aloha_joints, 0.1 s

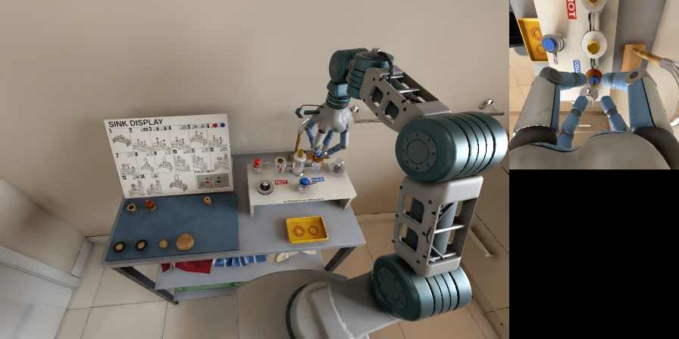R joints 78 -85 22 76 -1 81 53, 511 -109 231, 0 0 -100, 70 -71 0, 40, tips 0 -30 158, 29 0 157, 0 29 158, -29 0 158. Torso joints 579. Base. Head -5 50. Camera 16 156 727, 64 -6 -77, -9 -100 0
[1.367, -1.489, 0.389, 1.334, -0.017, 1.419, 0.929, 0.25, 0.000, -0.030, 0.158, 0.029, 0.000, 0.157, 0.000, 0.029, 0.158, -0.029, 0.000, 0.158, 0.579, 0.000, 0.000, 0.000, -0.088, 0.873]

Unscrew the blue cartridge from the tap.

[1.385, -1.508, 0.404, 1.377, -0.012, 1.360, 0.925, 0.25, 0.000, -0.030, 0.158, 0.029, 0.000, 0.157, 0.000, 0.029, 0.158, -0.029, 0.000, 0.158, 0.579, 0.000, 0.000, 0.000, -0.087, 0.873]
